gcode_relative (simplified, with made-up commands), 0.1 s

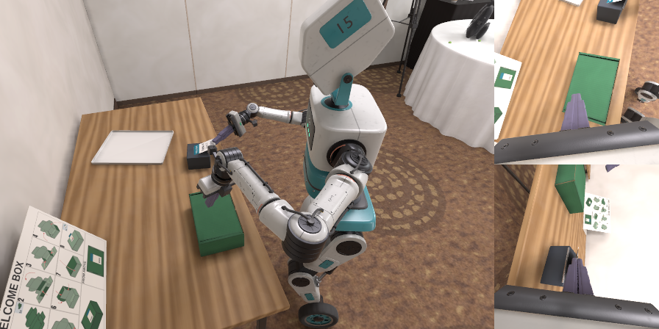R 542 -261 114, 65 71 -28, 34 7 94, 0. L 481 221 205, 33 -20 -92, -71 -69 -11, 0. Base. Camera 301 888 953, 6 -76 -65, -100 -7 0

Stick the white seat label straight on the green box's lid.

T1 G91 G1 X-3.5 Y14.2 Z12.4 A0.0 B0.0 C0.4 S0.0
T2 G91 G1 X0.3 Y-0.5 Z-0.2 A0.1 B0.2 C0.1 S0.0
